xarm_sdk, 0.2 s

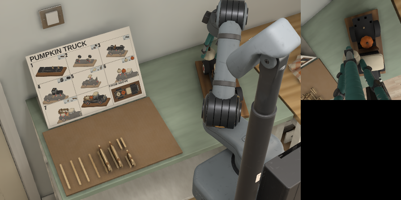R 602 -254 200, 24 7 -97, 3 -100 -7, 48. Base. Camera -516 731 1519, 58 -36 -73, -55 -83 -2
arm.set_servo_cartesian([602.3, -253.5, 199.9, -176.0, -13.8, 0.7])
arm.set_gripper_position(320)
base.move(0.0, 0.0, 0.0)

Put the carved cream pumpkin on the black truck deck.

arm.set_servo_cartesian([626.3, -294.8, 182.9, -176.2, -14.9, -5.7])
arm.set_gripper_position(229)
base.move(0.0, -0.2, 0.0)
